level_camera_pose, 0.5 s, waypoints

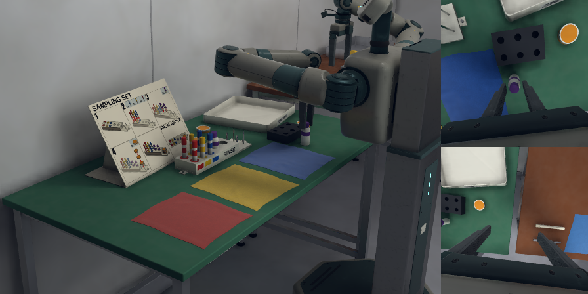R 525 641 2682, 0 100 0, 62 0 79, 128. L 343 812 2324, 0 100 0, 62 0 79, 45. Base. Camera 899, 0 36 93, 100 -1 0
R631660921500600500562500579128 L586703831500600500562500579045 B500500500

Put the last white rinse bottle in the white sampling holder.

L586703831500600500562500579039
